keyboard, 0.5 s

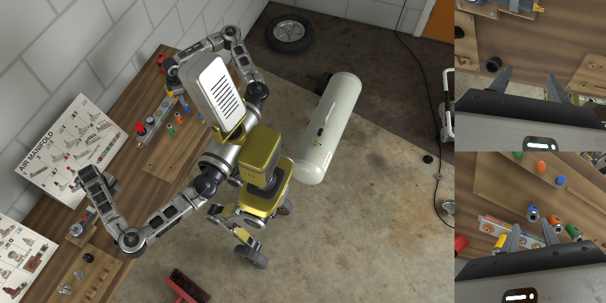R -369 1315 1066, 0 100 1, 22 1 -98, 42. L -606 1277 557, 0 100 0, 46 0 89, 70. Base. Camera 2234, -10 86 50, 99 12 0

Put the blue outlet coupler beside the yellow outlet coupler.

R> d4 f6 s5 q12
